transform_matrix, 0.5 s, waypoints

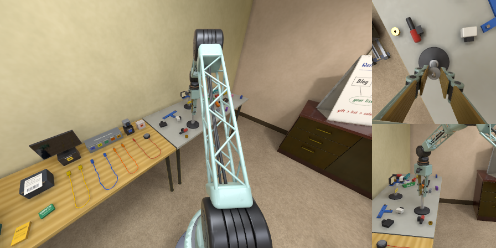R 744 -624 166, 0 0 -100, 85 -52 0, 32. Camera 43 150 812, 57 -55 -61, -69 -72 0
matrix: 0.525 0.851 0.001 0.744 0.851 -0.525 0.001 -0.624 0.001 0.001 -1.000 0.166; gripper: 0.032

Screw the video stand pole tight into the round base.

matrix: 0.981 0.194 0.002 0.743 0.194 -0.981 0.000 -0.623 0.002 0.001 -1.000 0.166; gripper: 0.000
